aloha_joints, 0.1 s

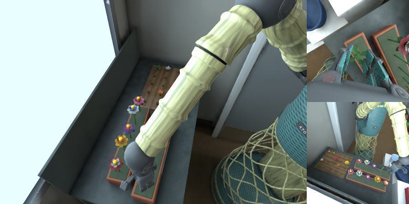R joints 131 -8 17 88 -12 -43 9, 809 4 181, 1 0 -100, 28 -96 1, 38. Torso joints 637. Base. Camera 808 222 912, -13 -62 -78, -97 22 -2
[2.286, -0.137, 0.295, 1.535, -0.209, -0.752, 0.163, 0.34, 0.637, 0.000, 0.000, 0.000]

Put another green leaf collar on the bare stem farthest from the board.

[2.270, -0.143, 0.290, 1.534, -0.211, -0.736, 0.165, 0.26, 0.638, 0.000, 0.000, 0.000]
